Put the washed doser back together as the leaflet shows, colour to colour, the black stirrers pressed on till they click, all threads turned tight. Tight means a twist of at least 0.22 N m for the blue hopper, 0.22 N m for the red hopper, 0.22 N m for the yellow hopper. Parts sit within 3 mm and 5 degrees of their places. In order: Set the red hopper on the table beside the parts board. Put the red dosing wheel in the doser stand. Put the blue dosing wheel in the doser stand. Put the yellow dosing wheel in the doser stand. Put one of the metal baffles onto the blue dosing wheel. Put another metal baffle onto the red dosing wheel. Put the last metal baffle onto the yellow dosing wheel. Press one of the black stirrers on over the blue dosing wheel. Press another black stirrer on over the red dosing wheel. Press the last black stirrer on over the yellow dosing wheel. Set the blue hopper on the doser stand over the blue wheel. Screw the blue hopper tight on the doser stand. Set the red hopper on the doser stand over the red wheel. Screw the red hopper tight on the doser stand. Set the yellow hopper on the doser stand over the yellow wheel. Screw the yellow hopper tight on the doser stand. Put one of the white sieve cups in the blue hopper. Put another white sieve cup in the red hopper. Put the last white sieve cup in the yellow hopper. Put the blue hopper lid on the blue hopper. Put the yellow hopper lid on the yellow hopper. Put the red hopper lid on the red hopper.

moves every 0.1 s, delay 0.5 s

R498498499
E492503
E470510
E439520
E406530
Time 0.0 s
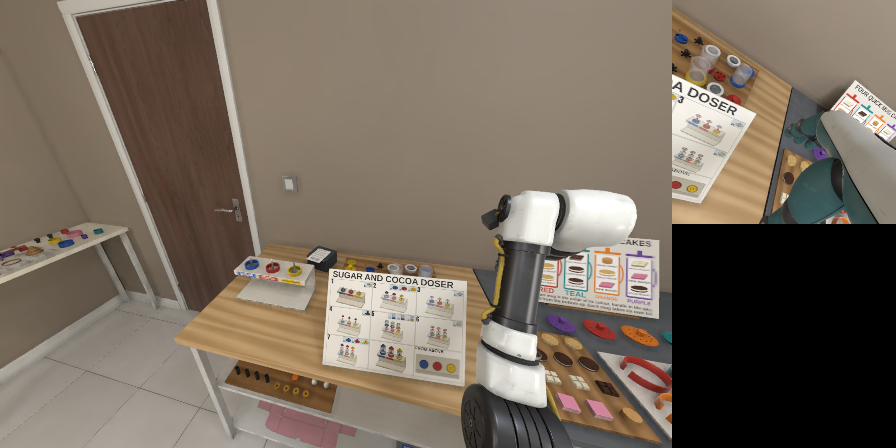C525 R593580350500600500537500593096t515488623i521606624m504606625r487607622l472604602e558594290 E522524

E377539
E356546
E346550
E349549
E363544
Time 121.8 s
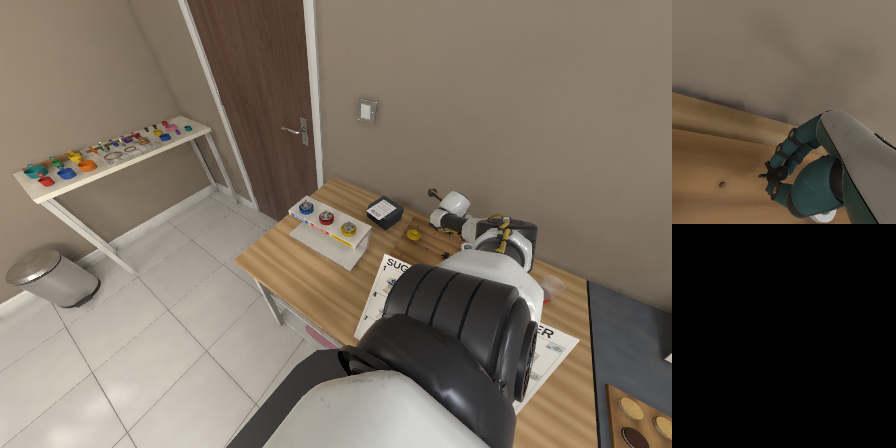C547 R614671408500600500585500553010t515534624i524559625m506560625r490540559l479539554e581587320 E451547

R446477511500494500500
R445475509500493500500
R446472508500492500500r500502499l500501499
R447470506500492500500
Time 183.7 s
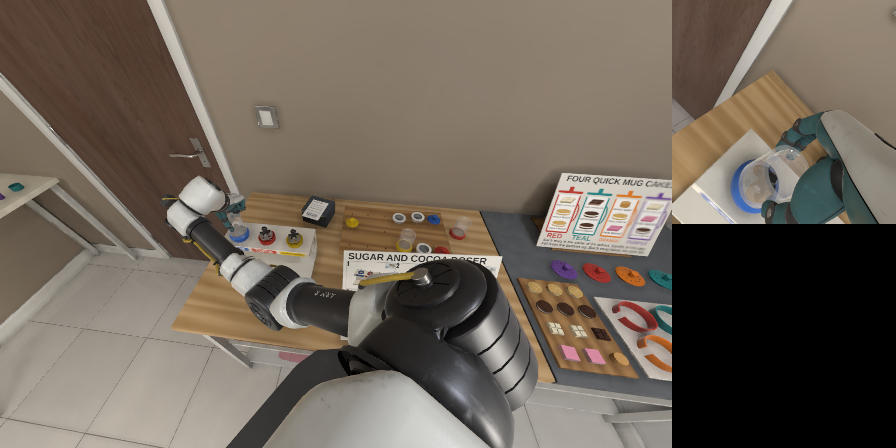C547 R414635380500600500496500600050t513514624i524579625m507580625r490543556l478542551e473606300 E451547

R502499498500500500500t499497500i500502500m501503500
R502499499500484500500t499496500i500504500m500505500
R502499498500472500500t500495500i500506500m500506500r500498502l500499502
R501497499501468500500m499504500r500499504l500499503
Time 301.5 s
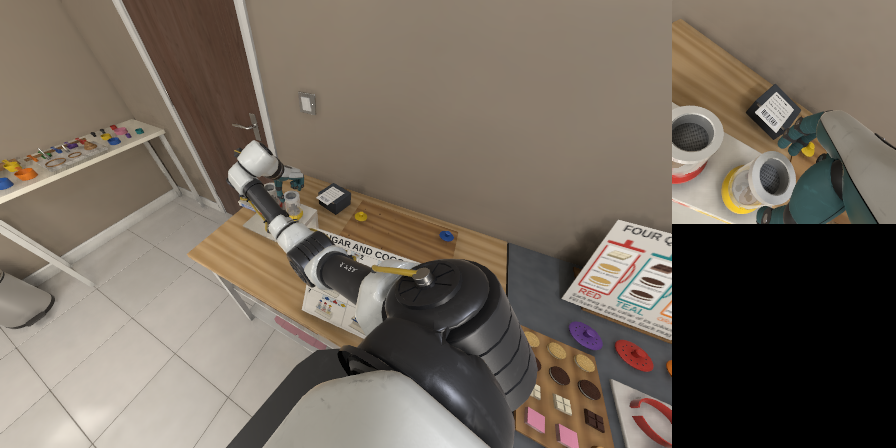C547 R459625407500600500552500586065t515507624i523587626m506587625r490541563l478540558e489604321 E451547

R557489510500502500500t500502500i500495500
R558494509500503500500t500501499i500496499
R559497508500504500500t500509498i500494498m500496498r500500498l500500498
R560502507500505500500t500502499i500498499m500498499r500500501l500500499
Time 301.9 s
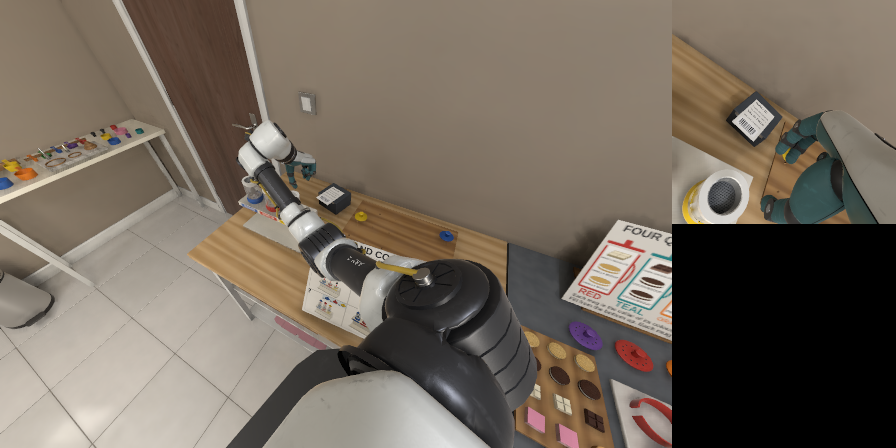C547 R472614410500600500552500585042t515518625i523577626m506574625r490540566l479539560e495602327 E451547

R559504506500505500500t500506499i500497499m500496499r500500499l500500498
R559508505500506500500t500497501i500503501m500502501r500500501l500500501
R558511504500508500500
R556518504500509500500
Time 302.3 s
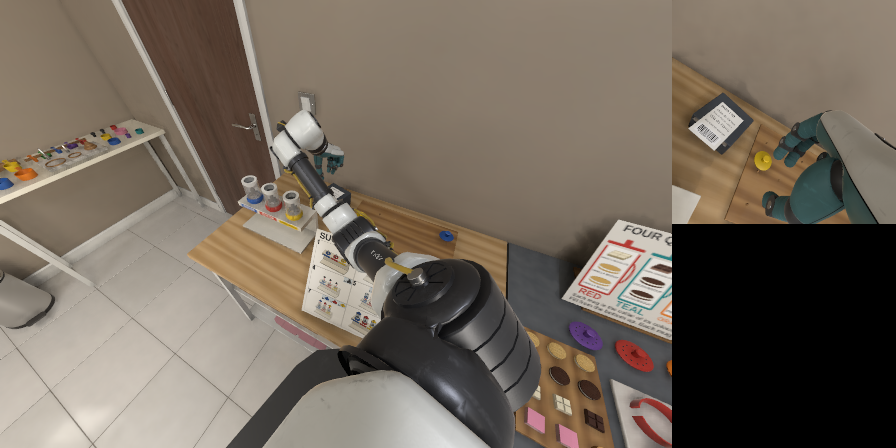C547 R494611415500600500556500583033t515522624i523570626m506570625r490540566l479539560e513603333 E451547

R551524505500510500500
R548530506500510500500
R546534506500509499500
R546535506500509499500
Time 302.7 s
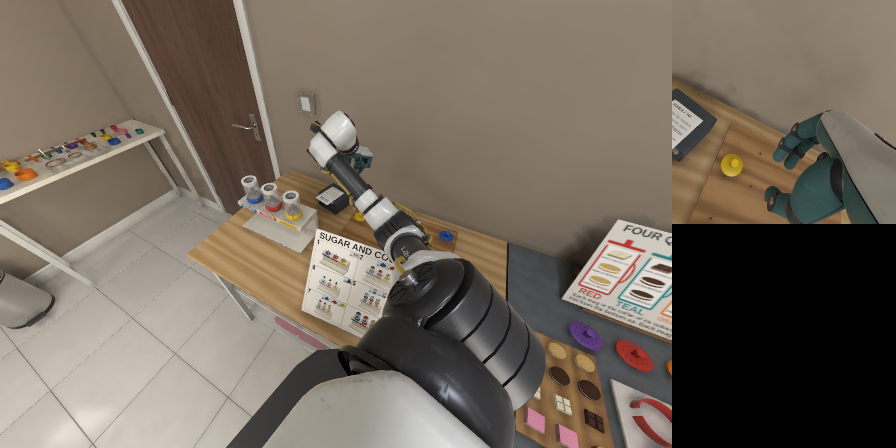C547 R517614418500600500562500579028t515525624i523568625m506568625r490540565l478539559e538600335 E451547

R546535506500508500500
R548533505501507500500
R550531503501506500500
R552528500500506500500
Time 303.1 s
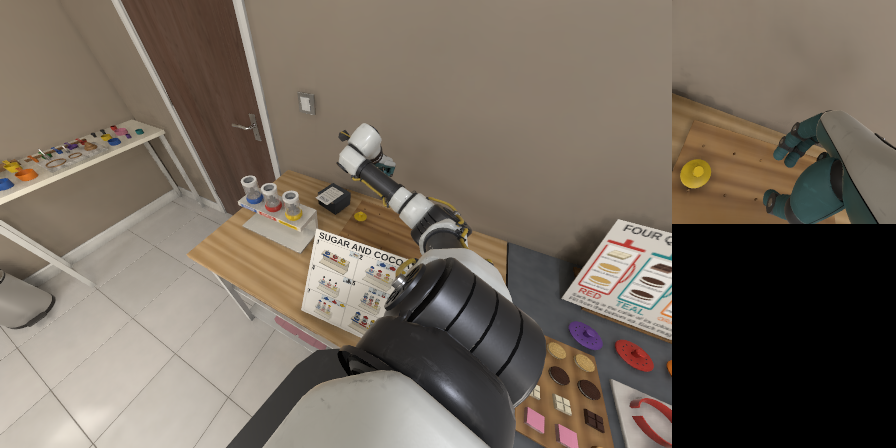C547 R537625421500600500571500570032t515523624i523570625m506570625r490540566l478539560e557594334 E451547

R553526498500505500500
R553524496501504499500
R553523493501504499500
R554521490500504499500
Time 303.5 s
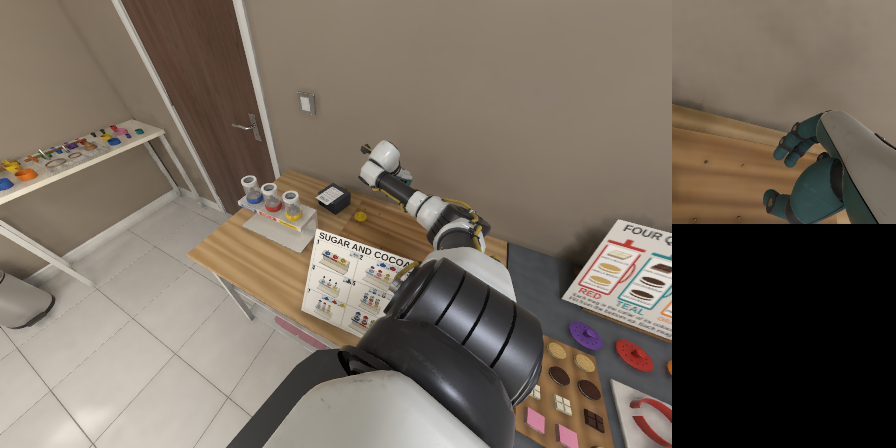C547 R556639424500600500578500562032t515523624i523570625m506570625r490540566l478539560e565591331 E451547

R554520486500504500500
R554519483
R552518481
R550518477501499499500
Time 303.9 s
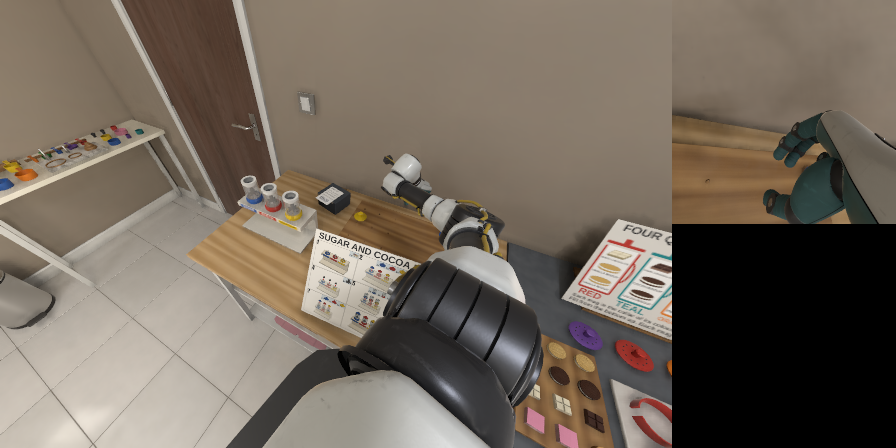C547 R577650424500600500582500557032t515523624i523570625m506570625r490540566l478539560e570589329 E451547

R546518472501496499500
R536518471500492499500
R521517474500488500500
R508514481500488500500
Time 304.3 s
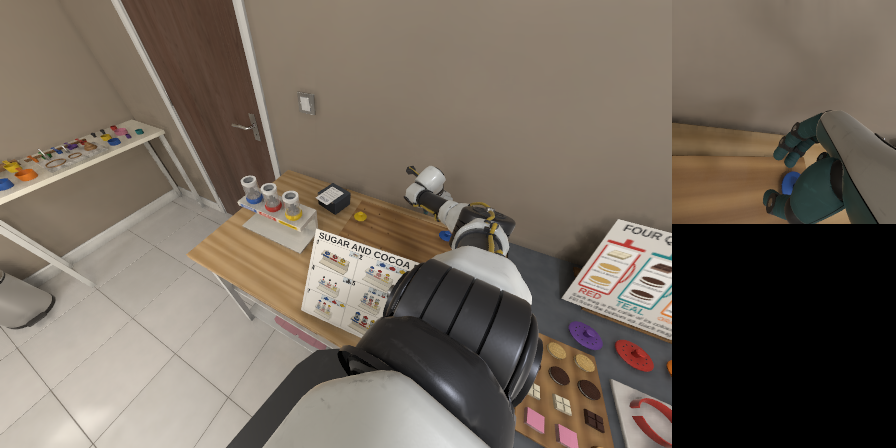C547 R599659420499600500585501553032t515523624i523570625m506570625r490540566l478539560e574587327 E451547

R500509489500490500500
R497504495500494500500
R497501497500497500500
hold
